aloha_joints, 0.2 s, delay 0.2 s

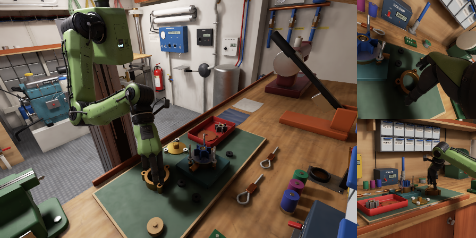R joints 15 28 103 -93 45, 516 -388 967, -3 -3 -100, 68 -74 0, 94, tips 15 -11 124, 22 101 126, 5 97 126, -10 40 66. Torso joints 802. Camera 772 -700 1347, -41 77 -48, 90 44 -6
[0.255, 0.495, 1.792, -1.624, 0.788, 0.98, 0.015, -0.011, 0.124, 0.022, 0.101, 0.126, 0.005, 0.097, 0.126, -0.010, 0.040, 0.066, 0.802]

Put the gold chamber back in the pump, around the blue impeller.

[0.254, 0.491, 1.787, -1.618, 0.788, 1.00, 0.015, -0.013, 0.123, 0.023, 0.105, 0.125, 0.006, 0.107, 0.125, -0.010, 0.040, 0.065, 0.802]
